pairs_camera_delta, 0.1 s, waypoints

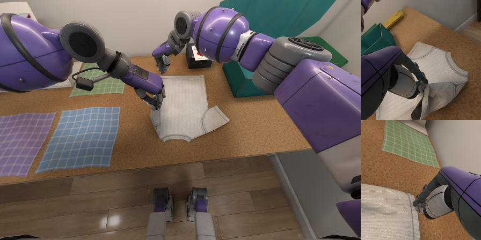R -75 -228 554, 0 47 88, -90 -38 20, 0, tips 15 48 122, 23 54 127, 4 48 124, -12 50 122. L -89 -55 410, 0 47 88, -100 0 0, 0, tips 17 -52 120, 23 -59 127, 3 -46 121, -12 -47 122. Base. Head 0 62. Camera 443, 0 -47 -88

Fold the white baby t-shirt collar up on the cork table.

R: position x=+14 y=+0 z=+2 rotation rx=+0.1 ry=+0.2 rz=+0.1 thumb thumb_x=-1 thumb_y=-2 thumb_z=+0 index index_x=-1 index_y=-5 index_z=-2 middle middle_x=-1 middle_y=+2 middle_z=+1 ring ring_x=+0 ring_y=+0 ring_z=+0 | L: position x=+34 y=+2 z=+7 rotation rx=-0.1 ry=+0.0 rz=-0.3 thumb thumb_x=+4 thumb_y=-29 thumb_z=-21 index index_x=-4 index_y=+31 index_z=-15 middle middle_x=+2 middle_y=+5 middle_z=-3 ring ring_x=+0 ring_y=+0 ring_z=+0 | base forward=+0 left=+1 turn_left=+0.0 | head pan=+0.7 tilt=-0.5
